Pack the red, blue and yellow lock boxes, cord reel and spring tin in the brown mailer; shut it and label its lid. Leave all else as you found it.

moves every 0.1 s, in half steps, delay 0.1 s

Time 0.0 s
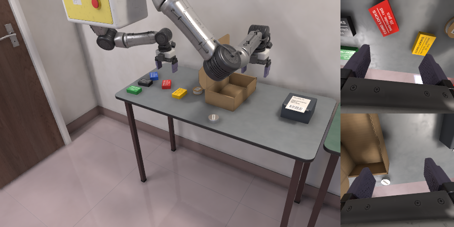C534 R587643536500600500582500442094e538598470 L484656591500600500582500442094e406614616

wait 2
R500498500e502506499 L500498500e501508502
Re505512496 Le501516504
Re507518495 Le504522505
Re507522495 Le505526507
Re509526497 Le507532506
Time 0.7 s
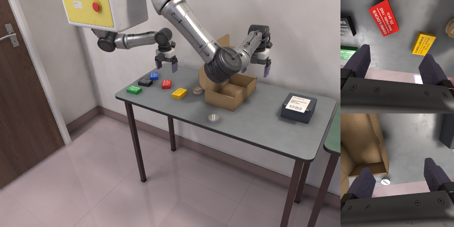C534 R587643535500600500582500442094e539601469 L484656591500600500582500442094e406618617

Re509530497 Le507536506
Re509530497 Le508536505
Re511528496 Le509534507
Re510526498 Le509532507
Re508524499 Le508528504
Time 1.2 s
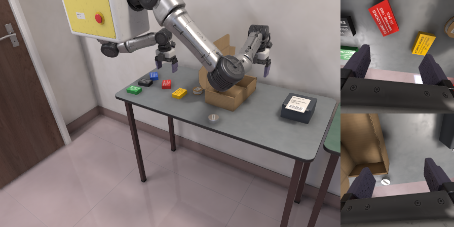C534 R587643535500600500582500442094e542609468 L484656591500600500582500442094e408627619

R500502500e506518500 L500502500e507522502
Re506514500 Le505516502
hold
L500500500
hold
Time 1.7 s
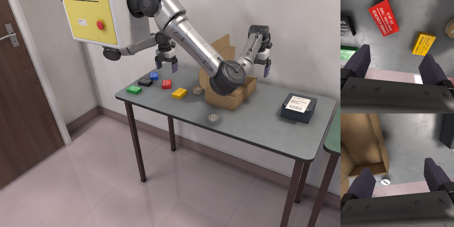C534 R587643535500600500582500442094e543612468 L484656591500600500582500442094e410631619

hold
R500506517500486500460e516486503
R500512534500468500460e533474507
R501518553500450500460e537480525
R500524568500438500500
R497526578500432500500
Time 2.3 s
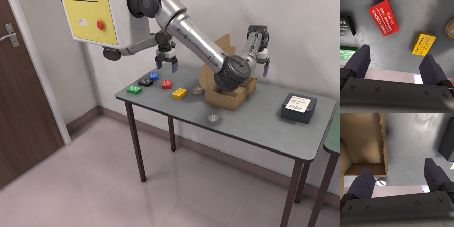C534 R587646544500600499594500466089e550608473 L484656591500600500582500442094e410631619

R497526578502432499460
R499526577503430501464
R499528577500430500500
R499528577500430500500
R497526578500430500500
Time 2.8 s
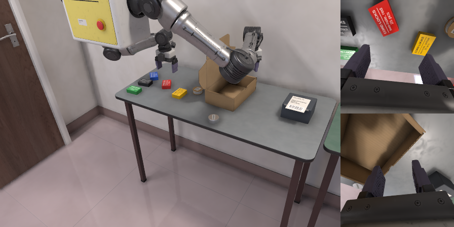C534 R587654564500600500596500529044e555610491 L484656591500600500582500442094e410631619

R498524573500430500500
R498524569502436499500
R501518553502450499500
R499512537500466500500
R500506517500482500500
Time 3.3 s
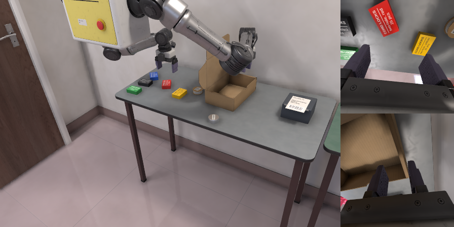C534 R586660582500600500566500575039e557610506 L484656591500600500582500442094e410631619

hold
hold
hold
R499522498500500500482
R499542498
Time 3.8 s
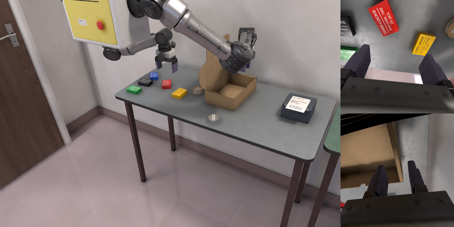C534 R586660583500600500562500578039e557610507 L484656591500600500582500442094e410631619

R499552498
R500550500
R500546500
R500538500
R500524500
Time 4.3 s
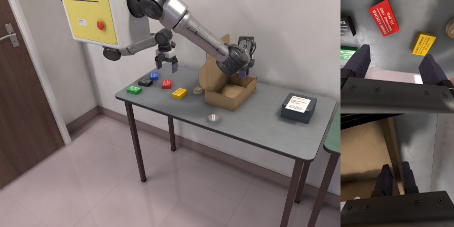C534 R586673583500600500562500578021e554614509 L484656591500600500582500442094e410631619

hold
hold
R500498500500500500478
R499500498
hold
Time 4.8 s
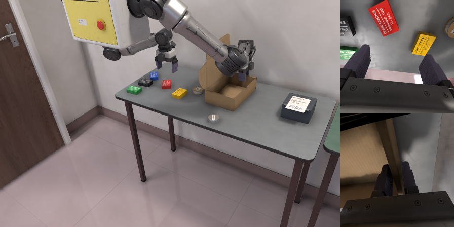C534 R586675583500600500562500578021e554614509 L484656591500600500582500442094e410631619

hold
hold
hold
hold
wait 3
R509498484500514500500
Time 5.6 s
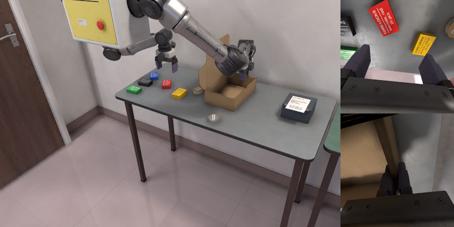C534 R586675582500600500562500578009e554614509 L484656591500600500582500442094e410631619

R516498464500530500500
R521498447500540500500
R521500441500544500500
R519500435500548500500
R515500432500548500500
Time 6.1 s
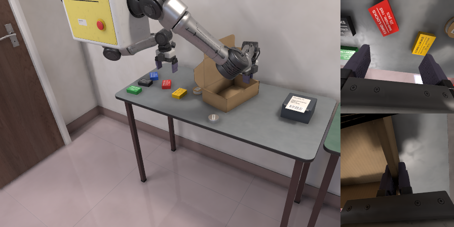C534 R591675571500600500583500555009e553614498 L484656591500600500582500442094e410631619

R511500432500548500500e488502445
R506500430500548500500
R501500429500548500500
R497500429500548500500
R492500428500548500500
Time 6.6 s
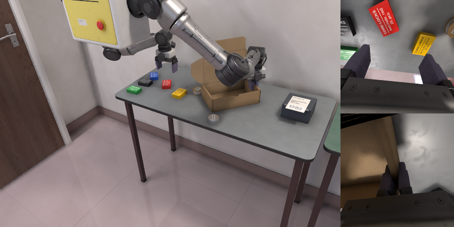C534 R592675552500600500599500513009e550613482 L484656591500600500582500442094e410631619

R488500428500548500500
R484500429501548502500
R480500429501548502500
R476500430500548500500
R470500432498548501500
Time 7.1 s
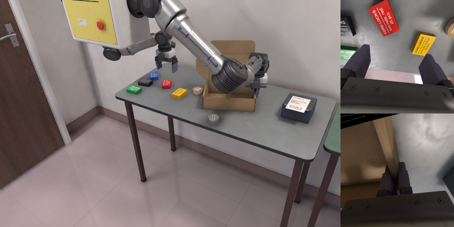C534 R588675533500600500595500468009e543610465 L484656591500600500582500442094e410631619

R465502436498548501500e454500447
R462502439500548500500
R459500441500548500500
R459500443500546500500
R464502454500538500500
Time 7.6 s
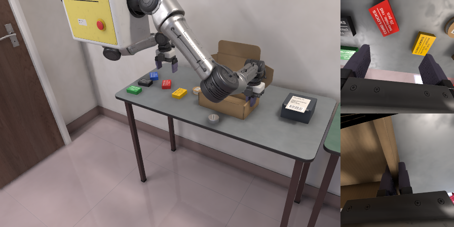C534 R579675517500600500572500430009e530610452 L484656591500600500582500442094e410631619

R470502466500530500521
R483502483500518500500
hold
hold
hold
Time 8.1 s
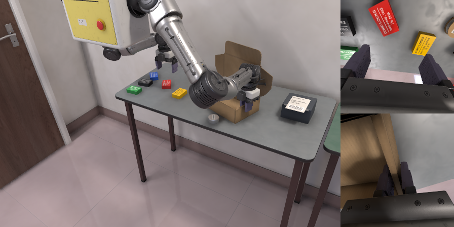C534 R574675511500600500558500418025e524611448 L484656591500600500582500442094e410631619

hold
hold
hold
R500482500
R500464500
R502450499
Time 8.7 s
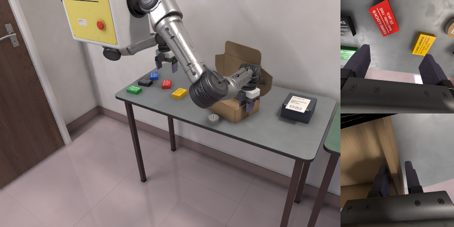C534 R573673511500600500558500418030e525609447 L484656591500600500582500442094e410631619

R500444500
R501452502
R500466500
R500482500
hold
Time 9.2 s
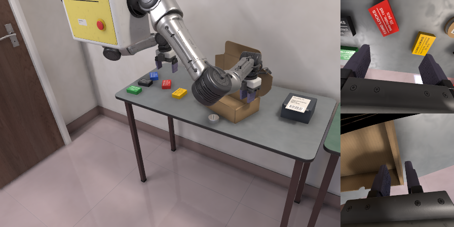C534 R574661511500600500558500418030e526605445 L484656591500600500582500442094e410631619

hold
hold
B500500498
B500500490
B500500480
R499500498 B500500468
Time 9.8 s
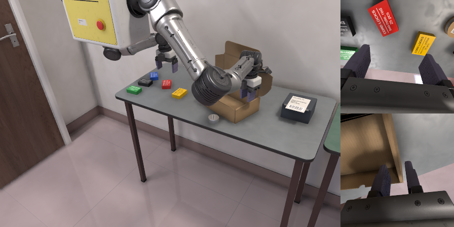C534 R573661508500600500556500417030e524605442 L485656590500600500580500441094e412631619

B500500458
B500500448
B500500441
B500500433
B500500428
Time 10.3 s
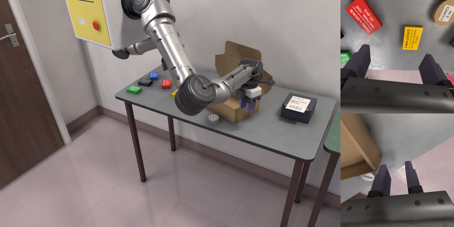C534 R566661483500600500541500409030e504605426 L494656580500600500569500427094e429631622

B500500423
B500500421
B500500419
B500500419
B500500421
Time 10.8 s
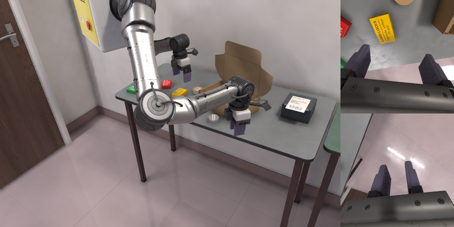C534 R546661447500600500513500401030e469605409 L505656560500600500545500411094e455631619

B500500424
B500500428
B500500435
B500500442
B500500450
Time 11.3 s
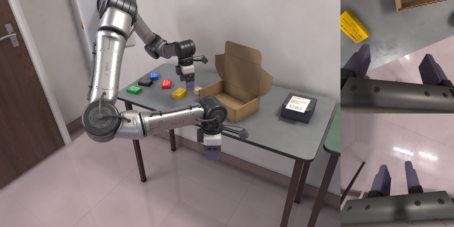C534 R519661420500600500486500401030e436605404 L509656540500600500520500402094e475631610

B500500460
B500500470
B500500481
B500500491
hold
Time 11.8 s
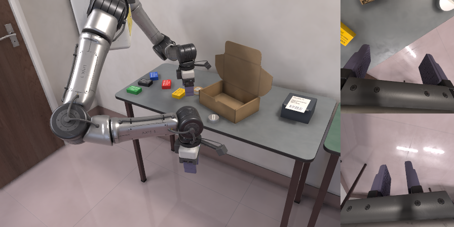C534 R505661410500600500474500403030e424605404 L509656530500600500508500400094e483631605

hold
hold
hold
E501500
E513501
E537503
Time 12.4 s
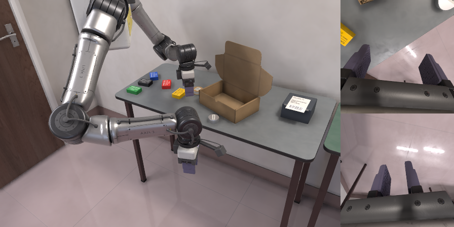C534 R505661410500600500474500403030e424605404 L509656531500600500508500400094e483631605

E570505
E602507
E629509
E647510
E655511
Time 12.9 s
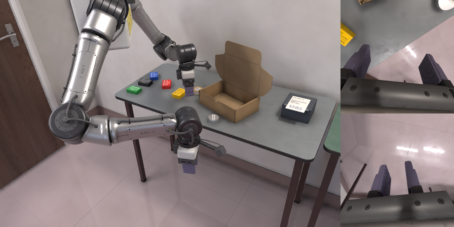C534 R505661410500600500474500403030e424605404 L509656531500600500508500400094e483631605

E652510
E638509
E613508
E581506
E547503
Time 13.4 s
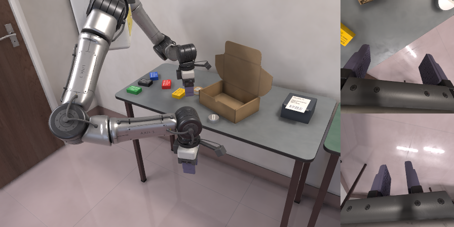C534 R505661410500600500474500403030e424605404 L509656531500600500508500400094e483631605

hold
hold
hold
hold
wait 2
R508502527500492500540
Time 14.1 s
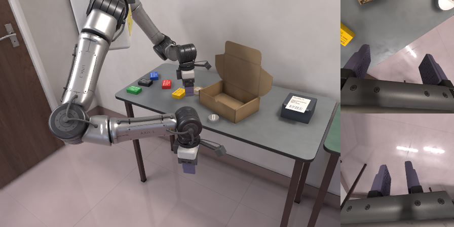C534 R505661410500600500474500403030e424605404 L509656530500600500508500400094e483631605

R518506554500484500540
R528508580500476500540
R531508595500472500540
R532508603500470500540
R534510603500470500535
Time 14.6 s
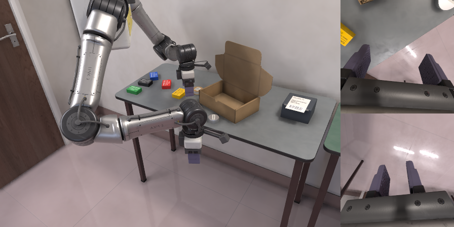C534 R511663428500600500493500400043e434611406 L509656530500600500508500400094e483631605

R534510603502468500500
R534510603502468500500
R534510603500470500500
R532510603500470500500
R532510603502470500500
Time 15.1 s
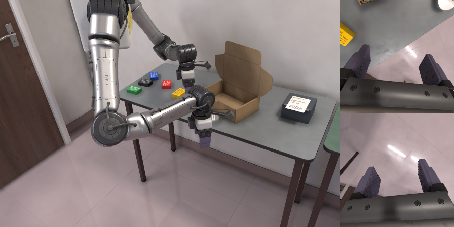C534 R520665455500600499521499402073e451622416 L509656530500600500508500400094e483631605

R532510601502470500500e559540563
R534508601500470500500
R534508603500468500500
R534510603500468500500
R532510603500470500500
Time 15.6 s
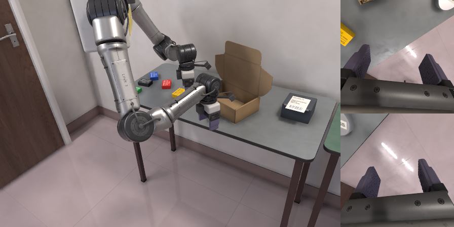C534 R529668483500600500548500412073e467630433 L509656531500600500508500400094e483631605

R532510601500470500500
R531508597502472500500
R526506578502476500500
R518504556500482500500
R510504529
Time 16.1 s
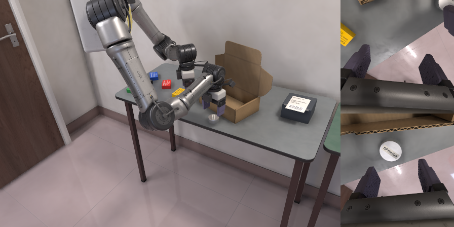C534 R536670507499600500568500427073e481633449 L509656531500600500508500400094e483631605

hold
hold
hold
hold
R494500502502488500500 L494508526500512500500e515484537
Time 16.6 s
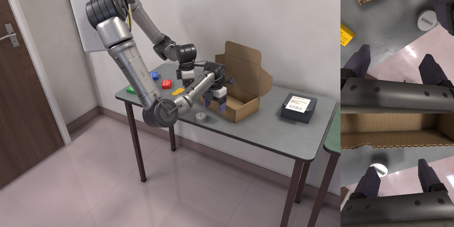C534 R537671509500600499570500428073e481633451 L509656530500600500508500400094e483631605

R488500503502474500500 L488516551500524500500e517476571
R479500508500460500500 L482526579500536500500e501476592
R473500512500450500500 L477530592500544500500e484476601
R469500510500442500500 L472532598500548500500e478470607
R471500508500438500500 L474532598500548502500
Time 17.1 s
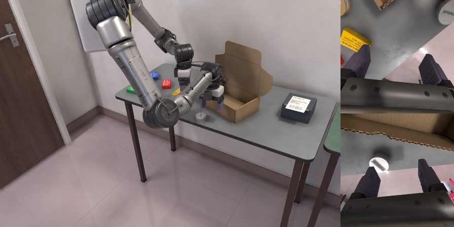C534 R532671511500600500589500454073e483631446 L505662548500600500479500402094e482624629

R471498510500438500500 L476532598500546502500
R471500510500440500500 L477530594500544500500
R471500510500444500500 L480526575502536500500e465470565
R473500506500448500500 L486518553502526500500e473480544
R480500502500460500500 L494510526500514500500
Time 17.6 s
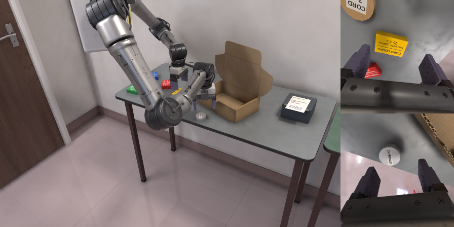C534 R525671513500600500600500508073e486627441 L499670571500600500444500417094e474615649

R488500503500474500500
R494500504500486502500
hold
R500500500
hold
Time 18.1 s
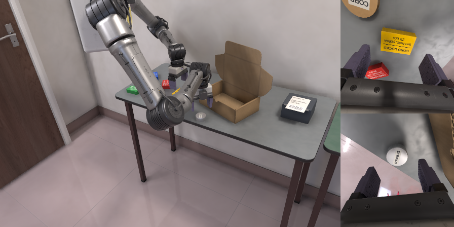C534 R522671514500600499597501525073e487626441 L498670573500600500441500419094e473615650

R500502500502500500484
R500522500
R498542500
R496552502
R498550502
R500544500
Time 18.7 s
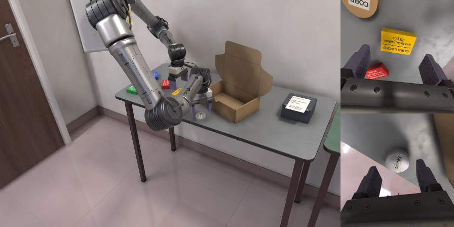C534 R522679514499600500597501525058e484628442 L498670573500600500441500419094e473615650

R500536500
R500522500
hold
hold
hold
